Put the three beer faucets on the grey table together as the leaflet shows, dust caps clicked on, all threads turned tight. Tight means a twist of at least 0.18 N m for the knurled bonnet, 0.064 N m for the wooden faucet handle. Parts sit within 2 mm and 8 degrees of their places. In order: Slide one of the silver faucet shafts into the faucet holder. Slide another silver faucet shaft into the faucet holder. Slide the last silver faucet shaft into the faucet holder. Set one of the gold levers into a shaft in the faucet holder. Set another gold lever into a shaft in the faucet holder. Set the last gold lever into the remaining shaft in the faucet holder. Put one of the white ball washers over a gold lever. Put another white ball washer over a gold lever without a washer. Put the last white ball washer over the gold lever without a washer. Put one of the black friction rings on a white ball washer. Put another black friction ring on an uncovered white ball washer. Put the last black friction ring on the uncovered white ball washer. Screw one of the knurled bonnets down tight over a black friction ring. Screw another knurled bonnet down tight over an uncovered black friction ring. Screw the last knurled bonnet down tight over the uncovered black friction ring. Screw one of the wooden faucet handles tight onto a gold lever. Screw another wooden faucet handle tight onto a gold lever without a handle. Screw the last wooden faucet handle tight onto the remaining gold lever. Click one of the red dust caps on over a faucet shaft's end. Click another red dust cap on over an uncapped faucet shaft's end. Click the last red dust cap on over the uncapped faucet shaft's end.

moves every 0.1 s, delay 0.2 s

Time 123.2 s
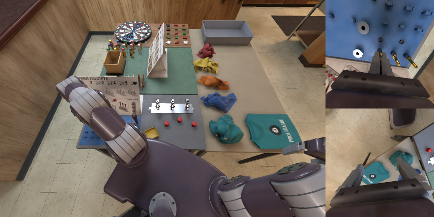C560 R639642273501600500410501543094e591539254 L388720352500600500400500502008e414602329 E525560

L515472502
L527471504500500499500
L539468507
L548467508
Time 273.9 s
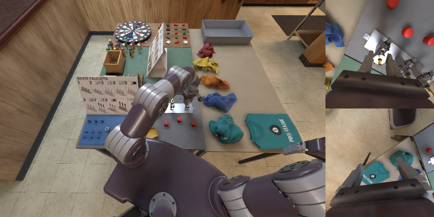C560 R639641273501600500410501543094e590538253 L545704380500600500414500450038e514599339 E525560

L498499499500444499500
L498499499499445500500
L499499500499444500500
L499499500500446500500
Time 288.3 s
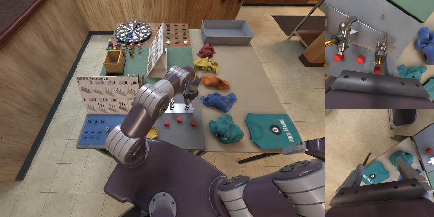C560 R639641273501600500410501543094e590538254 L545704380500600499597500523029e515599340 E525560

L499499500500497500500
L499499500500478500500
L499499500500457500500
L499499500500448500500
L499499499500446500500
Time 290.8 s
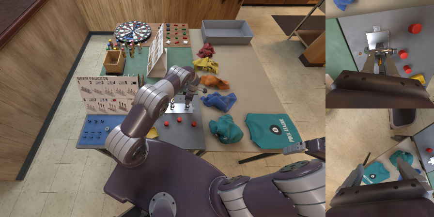C560 R639641273501600500410501543094e590538254 L545704380500600499479499402029e515599340 E525560

L499499500500456500500
L499499500500468500500
L499499500500483500500
L499499500501494500500
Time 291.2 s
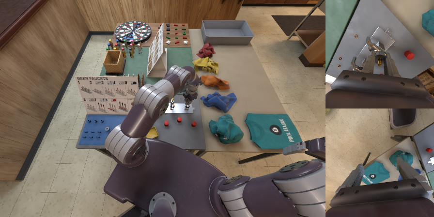C560 R639641273501600500410501543094e590538254 L545704380500600499552499415029e515599340 E525560

hold
hold
L499499500500501500510
L499499500500505500509
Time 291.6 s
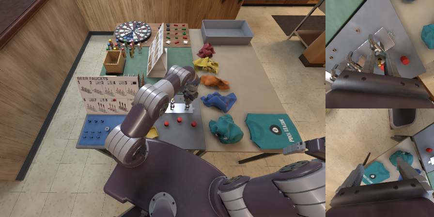C560 R639641273501600500410501543094e590538253 L545704380500600499565499424029e515599340 E525560

L498500499501525500500
L498499499501546500500
L498499499500556500500
L499499499500558500500
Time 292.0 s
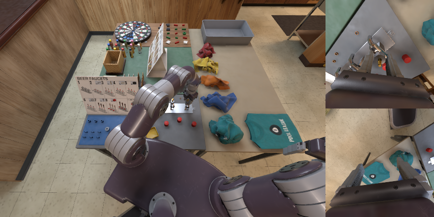C560 R639641273501600500410501543094e590538253 L545704380500600499551500414038e515599340 E525560

L499499499500558500500
L499499499500558500500
L498499499500557500500
L498499500500558500500
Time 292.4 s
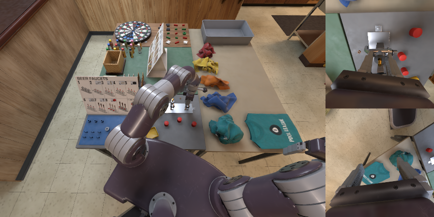C560 R639641273501600500410501543094e590538253 L545704380500600499467499406038e515599340 E525560

L498499500500557500500
L499499499500557500500
L499499499500558500500
L499499499500558500500
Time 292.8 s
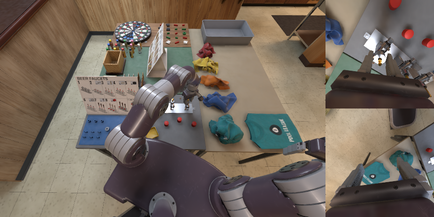C560 R639641273501600500410501543094e590538253 L545704380500600499406500465038e515599340 E525560

L498500499500558500500
L498499500500558500500
L499499500500558500500
L499499500500558500500
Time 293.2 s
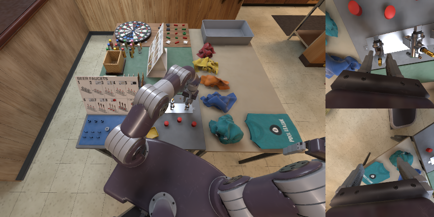C560 R639641273501600500410501543094e590538253 L545704380500600499414500550038e515598340 E525560

L499499499501558500500
L499499499501558500500
L498499499500558500500
L498499499500558500500
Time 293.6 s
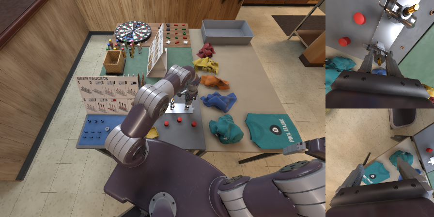C560 R639641273501600500410501543094e590538253 L545704380500600499485501599038e515598340 E525560

L499499500500557500500
L499499500500556500500
L499499500501546500500
L498500499501535500485
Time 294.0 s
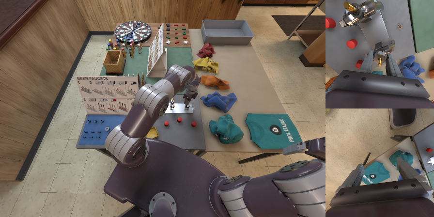C560 R639641273501600500410501543094e590538253 L545704380500600499567501574038e515599340 E525560

L498499499500519500500
L499499499500502499500
L499499499500476499500
L499499499500453500493
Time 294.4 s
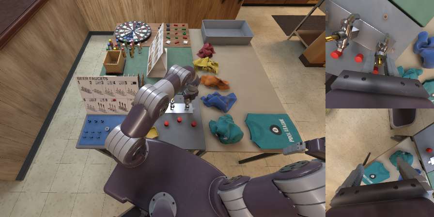C560 R639641273501600500410501543094e590538253 L545704380499600499595501530029e515599340 E525560

L499499499500444500500
L499499499500442500500
L499499499500442500500
L499499499500442499500
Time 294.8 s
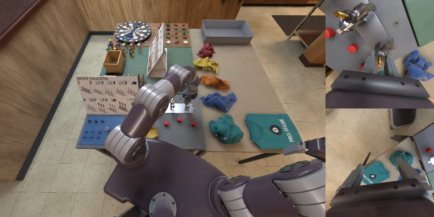C560 R639641273501600500410501543094e590538253 L545704380500600500563501578029e515598340 E525560

Re500500501 L499499500500443499500e498504499
L499499500500442500500
L499499500500442500500
L499499500500442499500
